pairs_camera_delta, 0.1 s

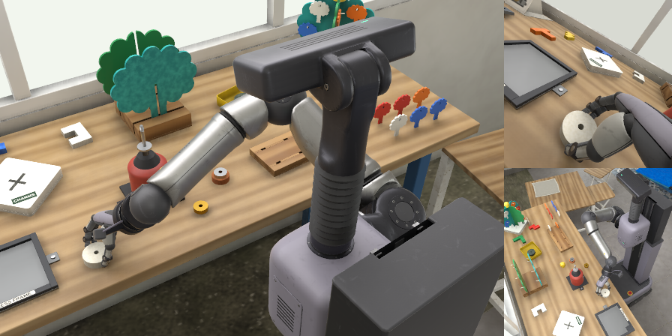R -299 162 1102, -32 85 42, -60 -52 61, 46, tips 12 9 105, 20 67 105, 5 67 105, -8 34 54. Base. Camera 853, 0 -76 -65

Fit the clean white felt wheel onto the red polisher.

position x=+1 y=-9 z=-6 rotation rx=+0.0 ry=+0.6 rz=+0.5 grip=-15 thumb thumb_x=+1 thumb_y=+15 thumb_z=-2 index index_x=-1 index_y=-9 index_z=-1 middle middle_x=+0 middle_y=-6 middle_z=-1 ring ring_x=+0 ring_y=+0 ring_z=-2 | base forward=+0 left=+0 turn_left=+0.0
